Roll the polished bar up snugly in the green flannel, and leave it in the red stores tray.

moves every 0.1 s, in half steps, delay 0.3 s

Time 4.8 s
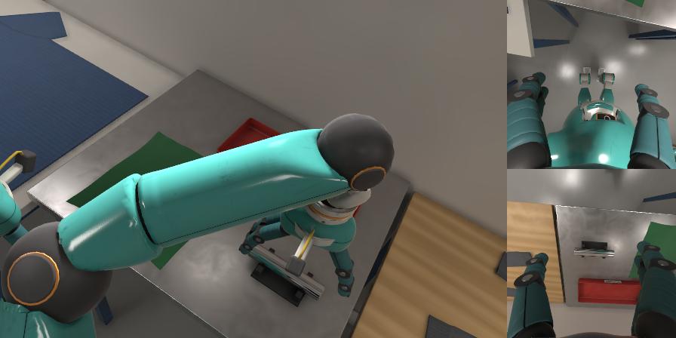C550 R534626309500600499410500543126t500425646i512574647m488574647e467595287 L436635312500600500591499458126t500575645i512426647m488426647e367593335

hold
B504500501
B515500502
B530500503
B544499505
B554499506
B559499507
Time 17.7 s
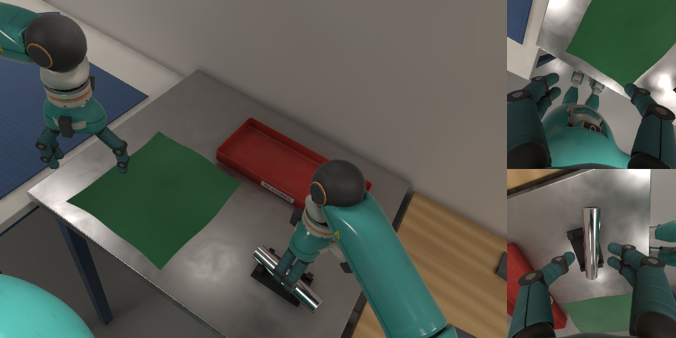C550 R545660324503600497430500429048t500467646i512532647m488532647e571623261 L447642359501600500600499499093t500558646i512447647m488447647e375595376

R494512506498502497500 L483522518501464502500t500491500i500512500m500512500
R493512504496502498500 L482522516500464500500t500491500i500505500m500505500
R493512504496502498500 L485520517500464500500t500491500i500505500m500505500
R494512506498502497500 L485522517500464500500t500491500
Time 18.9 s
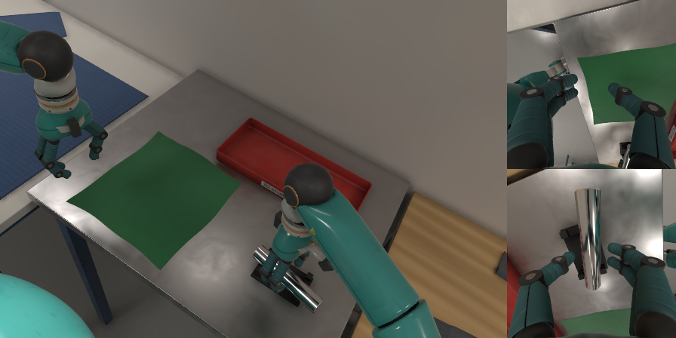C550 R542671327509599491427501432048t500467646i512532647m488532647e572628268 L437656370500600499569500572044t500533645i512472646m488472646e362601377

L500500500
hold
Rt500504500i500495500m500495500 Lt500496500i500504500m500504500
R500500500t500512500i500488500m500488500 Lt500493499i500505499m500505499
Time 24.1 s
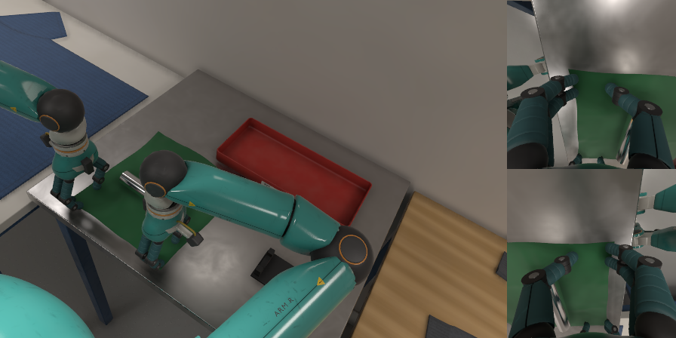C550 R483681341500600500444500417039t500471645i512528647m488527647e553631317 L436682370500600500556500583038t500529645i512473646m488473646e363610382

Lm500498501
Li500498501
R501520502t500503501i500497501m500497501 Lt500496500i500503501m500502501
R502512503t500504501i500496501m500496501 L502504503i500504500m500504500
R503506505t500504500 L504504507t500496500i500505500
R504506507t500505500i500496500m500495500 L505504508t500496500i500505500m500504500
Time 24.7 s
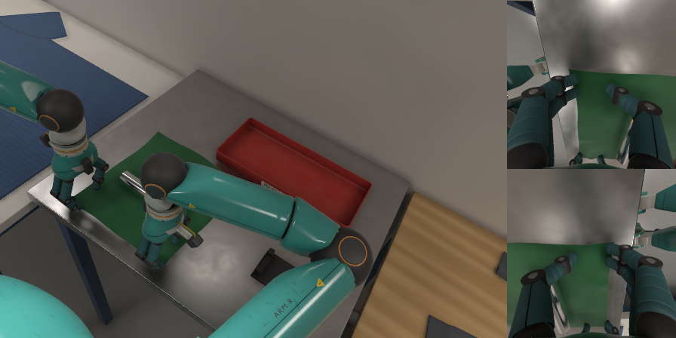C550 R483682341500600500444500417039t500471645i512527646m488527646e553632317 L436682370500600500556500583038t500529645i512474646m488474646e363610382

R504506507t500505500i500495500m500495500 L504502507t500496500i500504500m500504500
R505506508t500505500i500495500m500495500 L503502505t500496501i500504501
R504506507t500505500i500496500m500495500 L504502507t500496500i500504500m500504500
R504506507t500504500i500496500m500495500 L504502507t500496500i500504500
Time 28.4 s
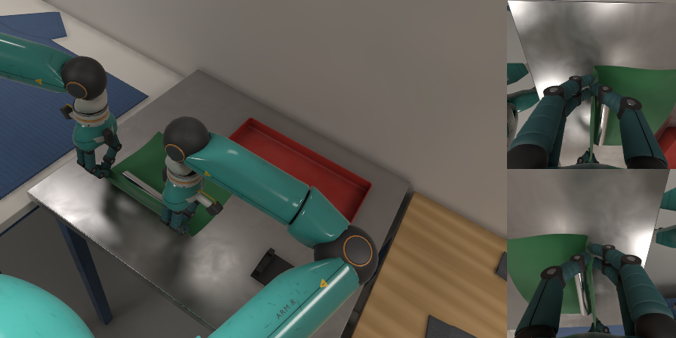C550 R491672353500600500444499417000t500493646i512506647m488505647e553628316 L445672383500600500556500583000t500507646i512495648m488495647e370607382

R507512510 L509514511
R502504503
hold
hold
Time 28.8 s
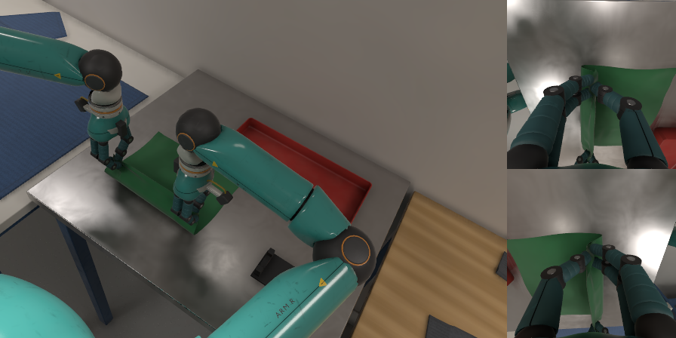C550 R495674359500600499444499417000t500493646i512506647m488505647e553630316 L449674389500600500556500583000t500507646i512495648m488495647e375609384

hold
hold
hold
hold
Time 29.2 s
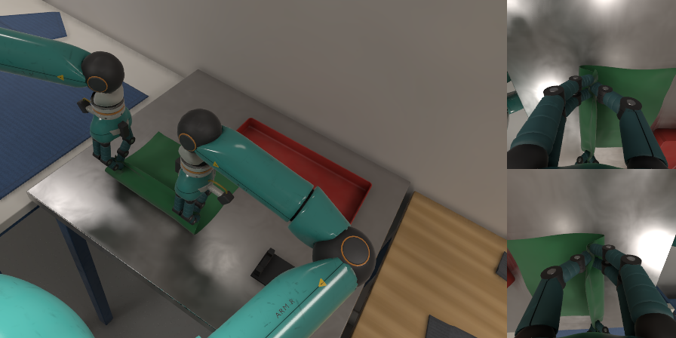C550 R495675360500600500444500417000t500493646i512506647m488505647e553630316 L449674389500600500556500583000t500507646i512495648m488495647e375609384

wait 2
R502502503t500505497i500496498m500496498 L502500503t500494497i500505497m500503498
R504504507t500499498i500502499m500502499 L505502508t500501498i500498498m500498499
R509506513t500493499i500508500m500508499 L510506515t500507499i500492499m500492500
R513504520t500491500i500509500m500510500 L513506520t500509500i500490500m500491500
R516500525 L515500523t500509500i500491500m500492500
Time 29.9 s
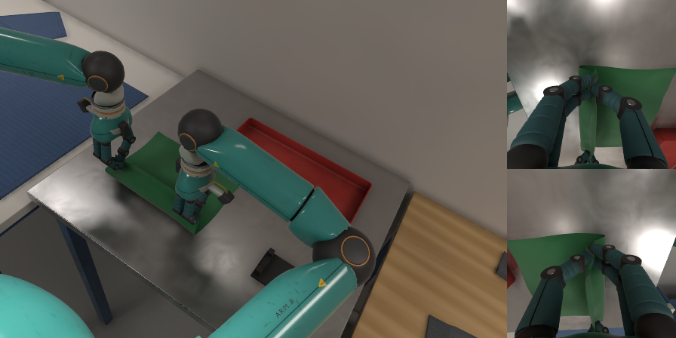C550 R496675360500600500444500417000t500493646i512506647m488505647e553630316 L450674390500600500556500583000t500507646i512495647m488495647e375609384

R515492526503498501500 L515490526t500505500i500495500
R503476527513494498500e497482499 L503470534t500502500i500498500m500498500e510500501
R488462525526488495500 L490454543499500498500e496484493
R476466518532486494500 L476454551
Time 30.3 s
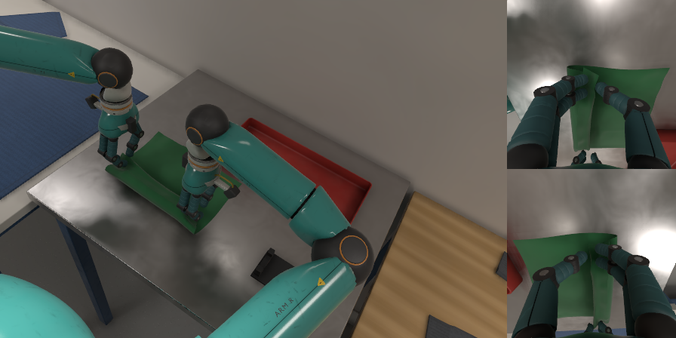C550 R498675364500600500444500417013t500484646i512514647m488514647e553631316 L453675394500600500556500583012t500515645i512486646m488486646e378610385

R470478512533486493500 L471462557
R466490510532484494500 L469470563
R463494510532484494500 L471472565
R464496507532486494500 L469474563
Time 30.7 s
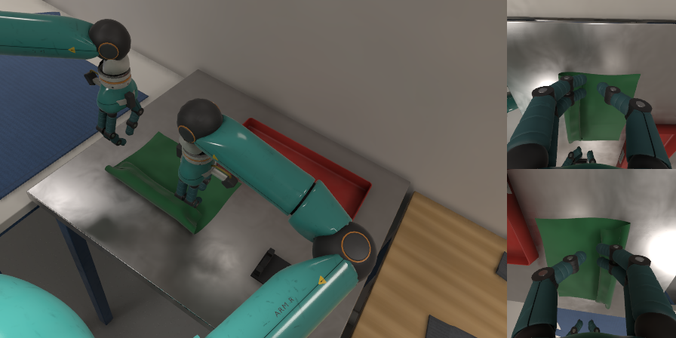C550 R496669370503598518452517414015t500484646i512515647m488515647e552627316 L450666404501600500556500583014t500517645i512485646m488485646e378608384

R464496507532486494500 L471476557
R464498507532484494500 L481484536
R462498508532484494500
R464498507530484495500
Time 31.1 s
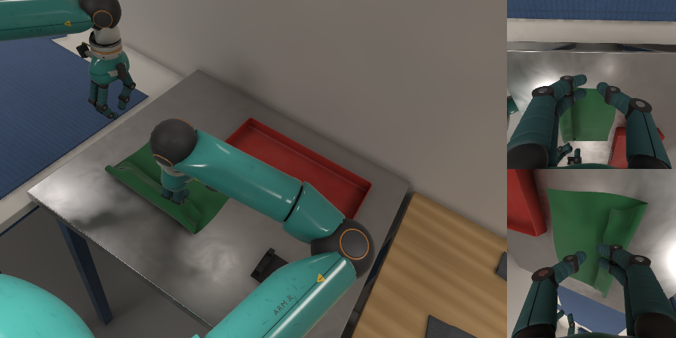C550 R488667372505591541463540416015t500484646i512515647m488515647e552626317 L443660418501600500556500583014t500517645i512485646m488485646e377609384

R464498507531486496500
R464498507533486495500
R462498508532484494500
R465500509532484494500e487512513
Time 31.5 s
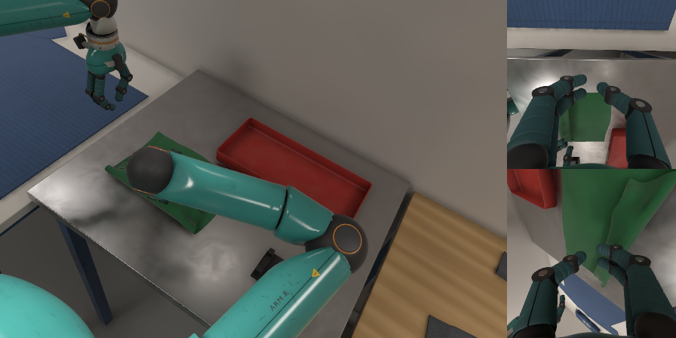C550 R480666374503579561475560424015t500484646i512515647m488515647e550628319 L442659421500600500556500583014t500517645i512485646m488485646e377609384

R468502509532486494500e490514514
R473514510528486496500
R478528510521488496500
R487528506513494498500
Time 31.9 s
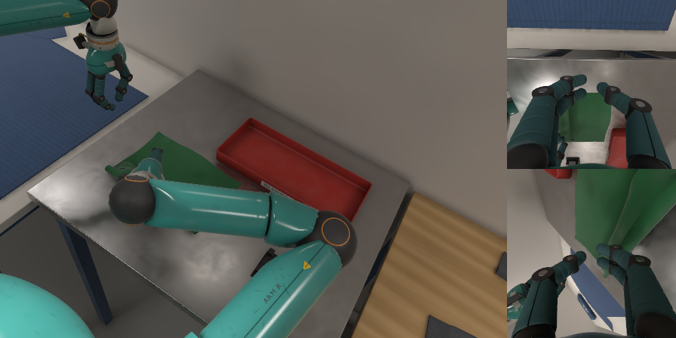C550 R472665377498562579486578438015t500484646i512515647m488515647e547630322 L442658421500600500556500583014t500517645i512485646m488485646e377608384

R495520503506498498500
R498510501
hold
Ri500504501
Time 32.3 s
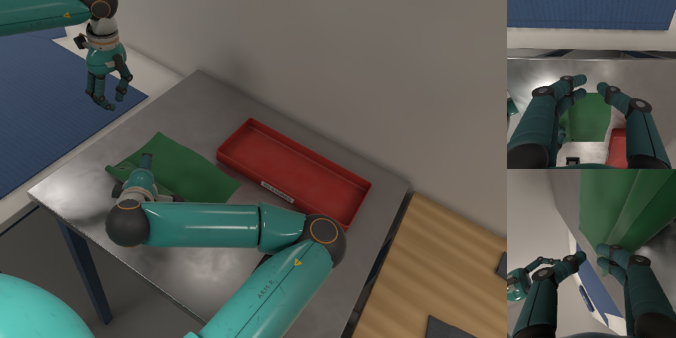C550 R468670379494551586492586449014t500484646i512514646m488515647e546637325 L442659421500600500556500583014t500517645i512485646m488485646e377609384

R503504501
Ri500506502
hold
Ri500507502
Ri500507502
Ri500508502
hold
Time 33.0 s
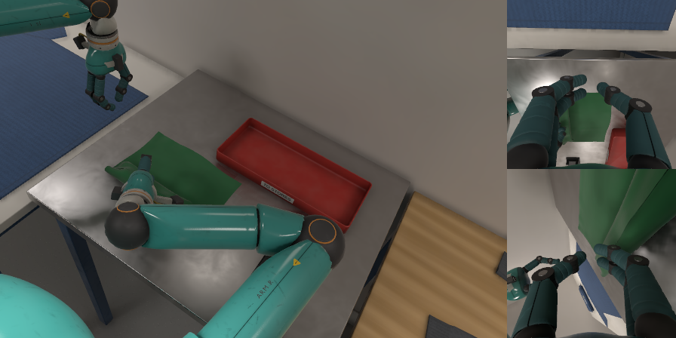C550 R468670378494550586493586449013t500484646i512512646m488515647e546638325 L442659421500600500556500583014t500517645i512485646m488485646e377609384

Ri500509502
R505506508i500509502
R519506526i500509502
R529508541i500510502e523502480
R532512546e525500479 L501502502
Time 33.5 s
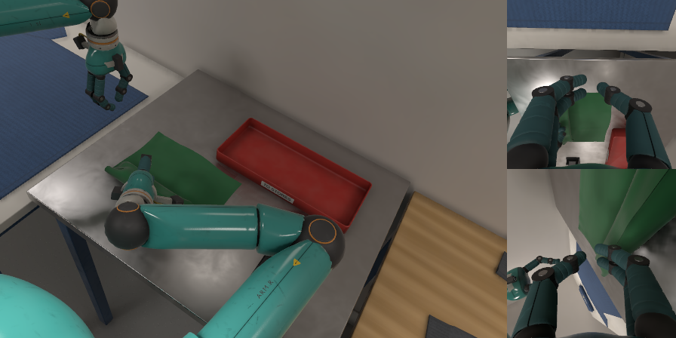C550 R468670378494550586493586449014t500484646i512513646m488515647e546638325 L442659421500600500556500583014t500517645i512485646m488485646e377609384

R532512546498500501500e518502481
R532512546i500511503m500501500e515502483
R532514546
R532514546i500509502
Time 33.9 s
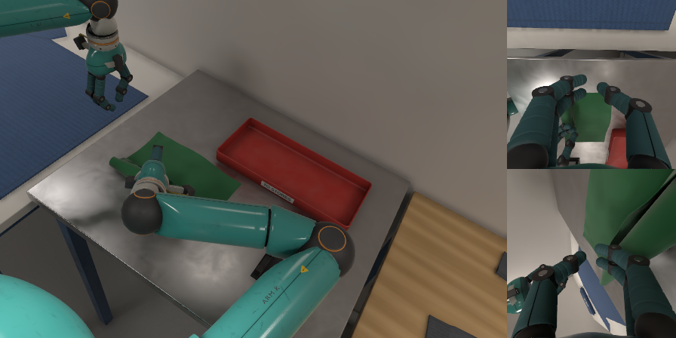C550 R473670387494550586493586449013t500484646i512513646m488514646e549637322 L442659421500600500556500583014t500517645i512485646m488485646e377609384

R532516549
R531516547i500506500
R528506539i500503499
R516482521i500495499m500504501e504486495
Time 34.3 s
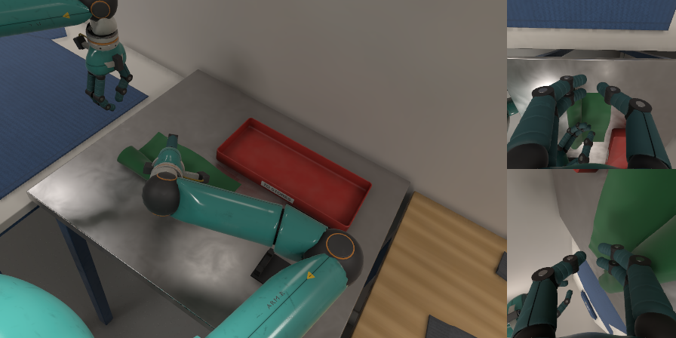C550 R480671396494551586493585448016t500484646i512519648m488514647e552637319 L442659421500600500556500583014t500517645i512485646m488485646e377609384

R502460499i500493499e502474496
R482460473i500493499m500501500e497474499 Le502496499
R469476453e492482505
R461488440e486490512
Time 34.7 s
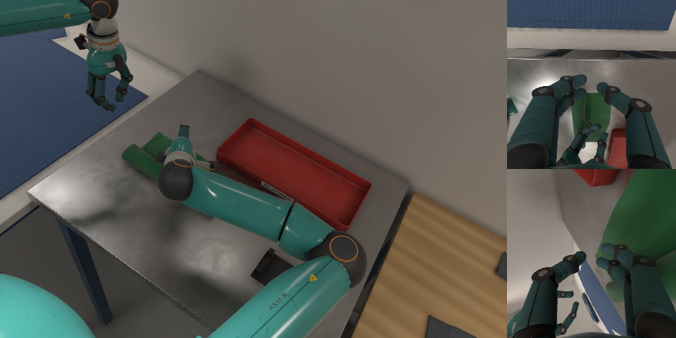C550 R484669403494551586492585448017t500484646i512521648m488515647e553637317 L442659421500600500556500583014t500517645i512485646m488485646e377609384

R464500445e485498514
R480500470
hold
hold
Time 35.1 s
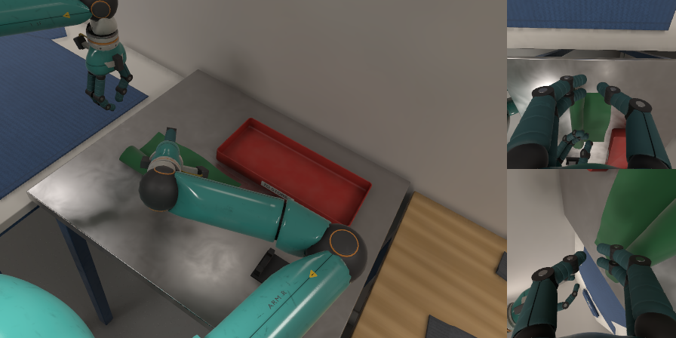C550 R477665392494551586492586449015t500484646i512516647m488515647e552633318 L442659421500600500556500583014t500517645i512485646m488485646e377608384

hold
hold
hold
R498502501
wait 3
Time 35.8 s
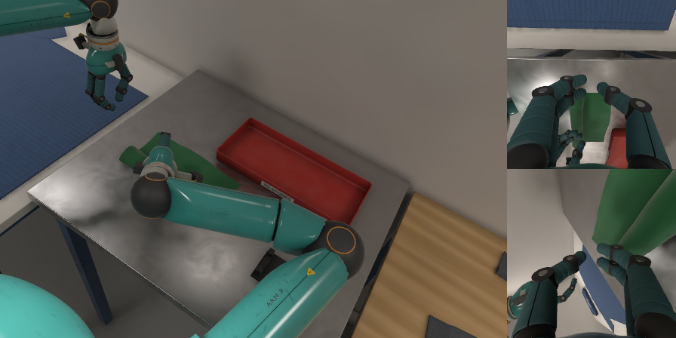C550 R476665390494551586492586449015t500484646i512516647m488515647e551633319 L442659421500600500556500583014t500517645i512485646m488485646e377608384

R499516498
R498530497
R499528498
R504518502
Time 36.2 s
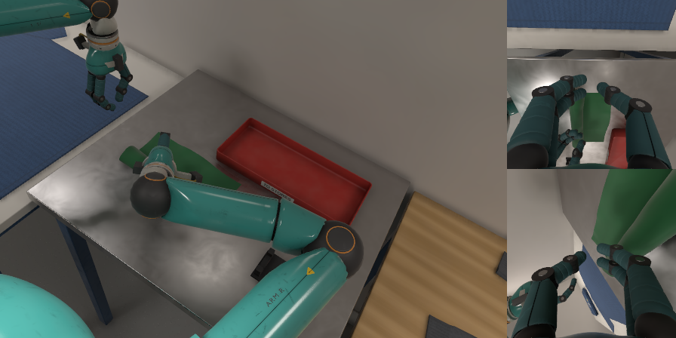C550 R475665390494551586492586449015t500484646i512516647m488515647e550633320 L442659421500600500556500583014t500517645i512485646m488485646e377608384

R514512517
R524508537e506498491
R531508547i500505501
R531508547i500507502
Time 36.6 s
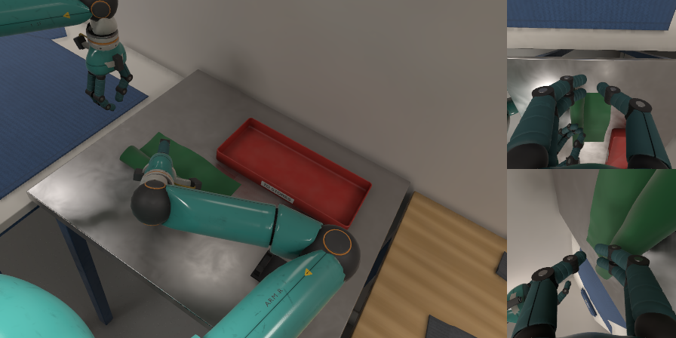C550 R475670390494551586492586449013t500484646i512511646m488515647e551637320 L442659421500600500556500583014t500517645i512485646m488485646e377608384

R532510546i500506502
R531512547i500507502
R530512545m500504501
R531512544i500506501e503504498
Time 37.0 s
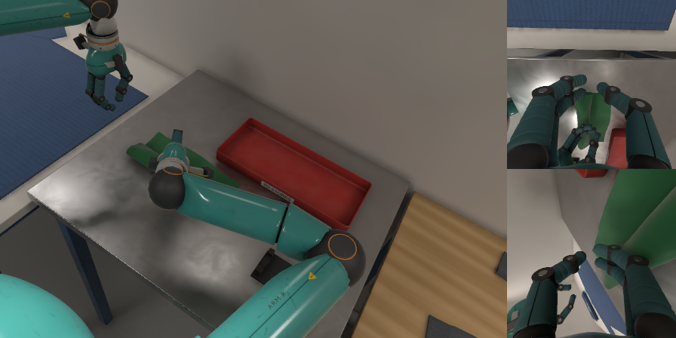C550 R482671399494551586492586449012t500484646i512512646m488512646e552636318 L442659421500600500556500583014t500517645i512485646m488485646e377608384

R532512546i500505500e502502499
R530510542i500501500m500504501e500502500
R519488526i500498499
R504464507i500497499m500504501
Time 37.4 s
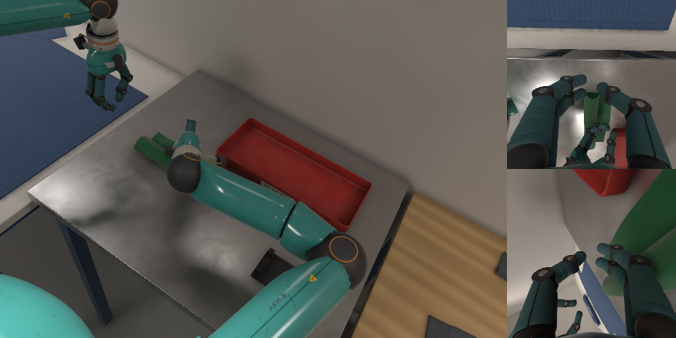C550 R488672409494551586492585448015t500484646i512518648m488513646e553637317 L442659421500600500556500583014t500517645i512485646m488485646e377608384

R487456480m500501500
R473472458i500498500m500499500
R464486445e499484498
R462494441m500498500
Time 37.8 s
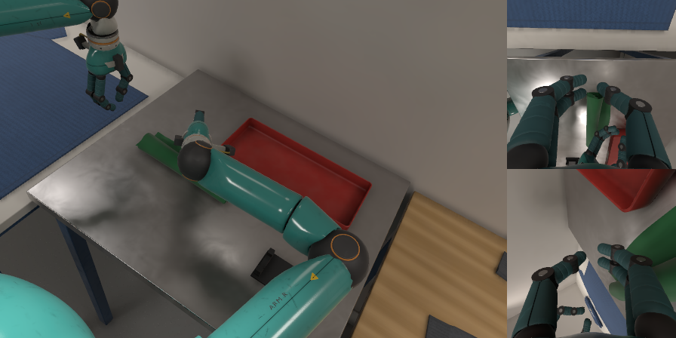C550 R491667413494551586492585449016t500484646i512517647m488517647e553635317 L442659421500600500556500583014t500517645i512485646m488485646e377608384

R474500460
hold
hold
hold
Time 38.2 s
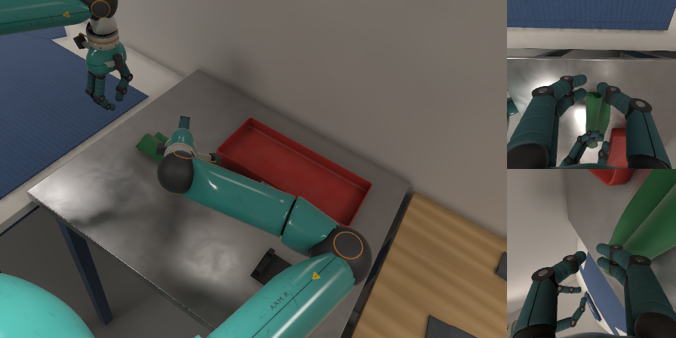C550 R483665401494551586492586449015t500484646i512515647m488516647e553632317 L442659421500600500556500583014t500517645i512485646m488485646e377608384

hold
R495516496
R493530493500502500500
R496530493
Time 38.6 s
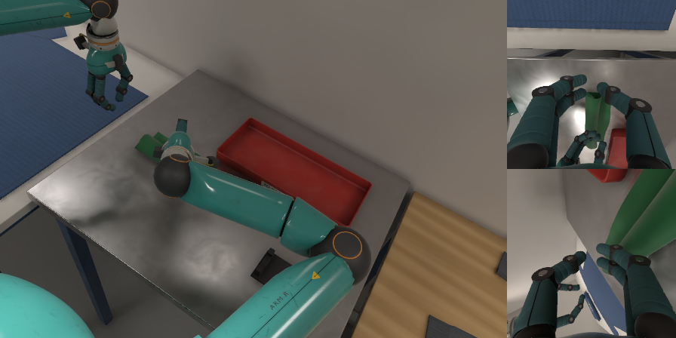C550 R483665401494551586492586449015t500484646i512515647m488515647e553632317 L442659421500600500556500583014t500517645i512485646m488485646e377608384

R501520502
R514510522
R528508539e504496495
R535508549498500501500i500504501
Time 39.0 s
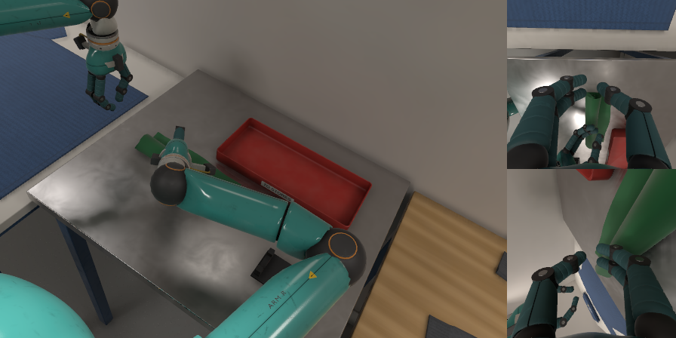C550 R482670400494551586492586449014t500484646i512514647m488515647e552636318 L442659421500600500556500583014t500517645i512485646m488485646e377608384

R534510552i500506501
R536510551m500501500
R536512551i500507501m500503500
R536512551
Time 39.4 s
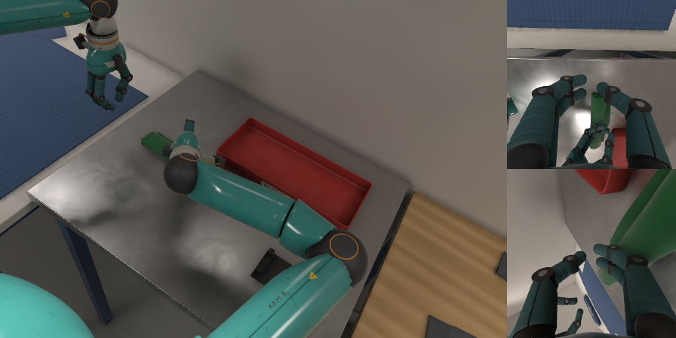C550 R487670408494551586492585449012t500484646i512511646m488513647e553635317 L442659421500600500556500583014t500517645i512485646m488485646e377608384

R532510546i500506502m500503500e498500504
R521496529i500506502
R508478512i500503501
R502464503i500498500
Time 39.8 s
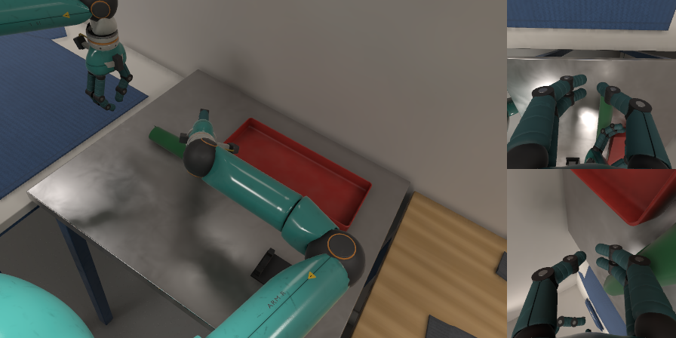C550 R495671419494552585492585448014t500484646i512515646m488514646e552637318 L442659421500600500556500583014t500517645i512485646m488485646e377608384

R502466499i500496499m500499500
R500478500
hold
hold
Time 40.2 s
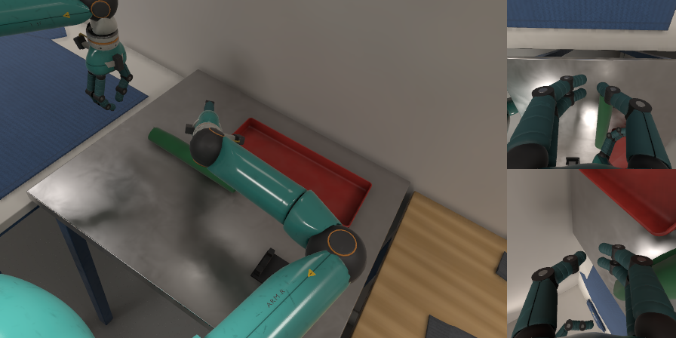C550 R496666421494551586492585448017t500484646i512518648m488516646e552634318 L442659421500600500556500583014t500517645i512485646m488485646e377608384

hold
hold
hold
R486502475
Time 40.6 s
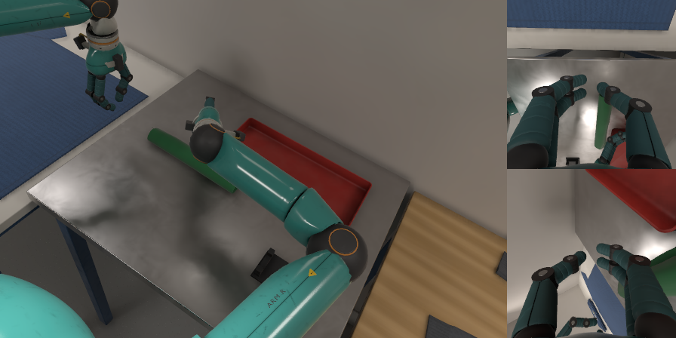C550 R496665421495551586492585448015t500484646i512515647m488515646e552633318 L442659421500600500556500583014t500517645i512485646m488485646e377608384

R471502452
R464502442e508494490
R465506446500498500500e504494495 Le500500500
R473516463
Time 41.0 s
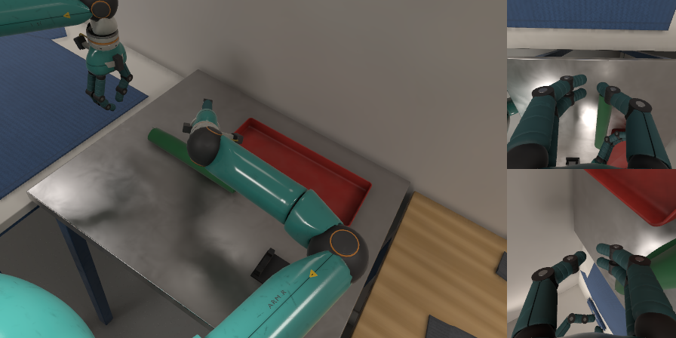C550 R494665418494551586492585448015t500484646i512515647m488515646e552633318 L442659421500600500556500583014t500517645i512485646m488485646e377608384

R487532480
R496522493
R500520500
R509510513 L500500500
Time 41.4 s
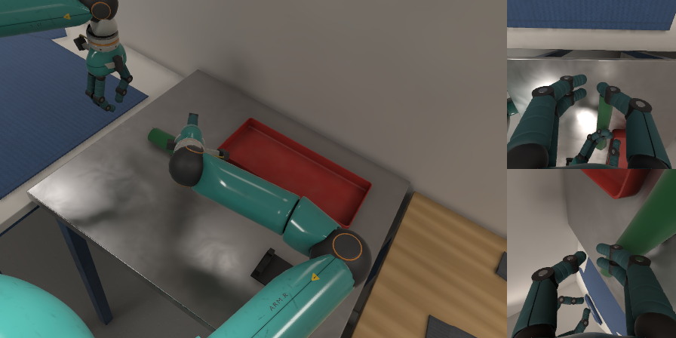C550 R488667408494551586492585449015t500484646i512515647m488515646e553633317 L442659421500600500556500583014t500517645i512485646m488485646e377609384

R518506527500500500500
R522506533i500504501
R521504532i500505501e498496501
R513482520i500506501
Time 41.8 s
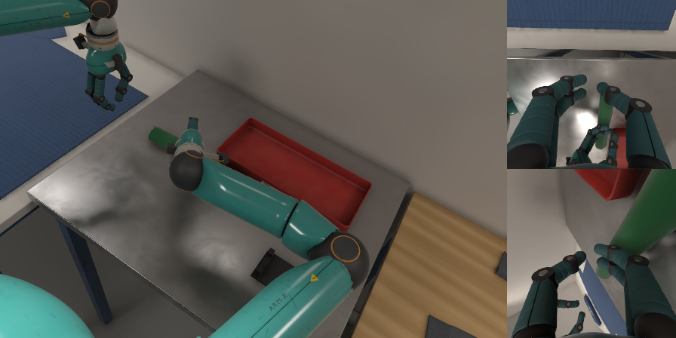C550 R489670409494551586492586449013t500484646i512512646m488515646e553636317 L442659421500600500556500583014t500517645i512485646m488485646e377608384

R505462508i500507502
R501468502i500503501
R500486500i500499500
R500498500
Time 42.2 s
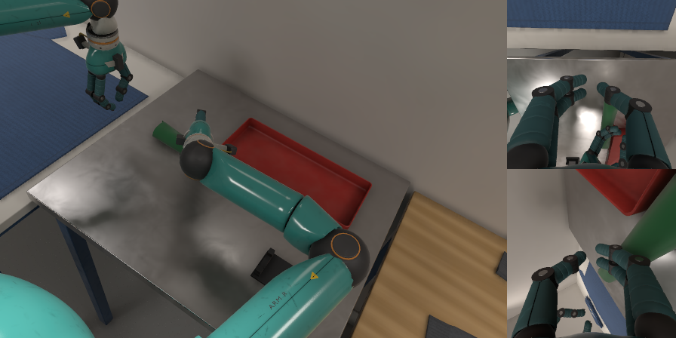C550 R492668414494551586492585449014t500484646i512515646m488514646e553634317 L442659421500600500556500583014t500517645i512485646m488485646e377608384

hold
hold
hold
hold
